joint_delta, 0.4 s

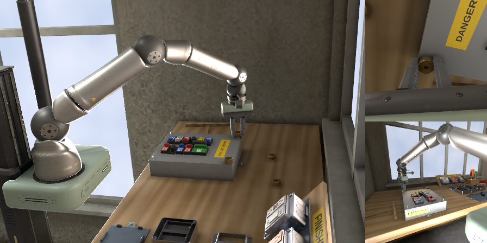R joints -27 54 19 67 -17 61 -61, 562 397 76, 0 0 -100, -95 -31 0, 23. Torso joints 550. Camera 779 -1079 703, -26 90 -36, 97 25 -7

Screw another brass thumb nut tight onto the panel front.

R439489385503608485956477
